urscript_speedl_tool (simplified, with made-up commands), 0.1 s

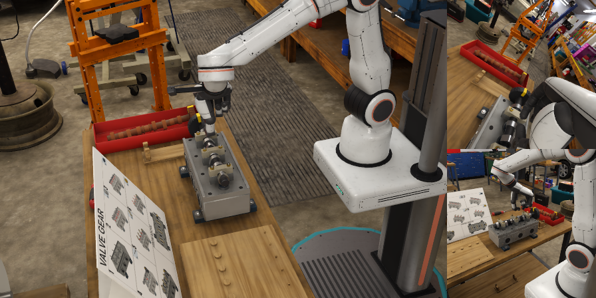R -86 775 1244, 1 100 0, -17 0 99, 2, tips 24 49 155, 25 84 157, 9 62 105, -14 57 92, -31 55 84. Base. Camera 958, -3 56 83, 100 5 0

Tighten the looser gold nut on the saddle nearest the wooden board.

speedl(in_tool([-0.023, -0.064, -0.001, 0.02, 0.00, -1.80]), a=5)
rq_move(251)
set_thumb([0.000, 0.000, 0.000])
set_index([0.000, 0.000, 0.000])
set_middle([0.000, 0.000, 0.000])
set_ring([0.000, -0.003, 0.010])
set_little([0.000, 0.000, 0.000])
set_base([0.000, 0.000, 0.00])
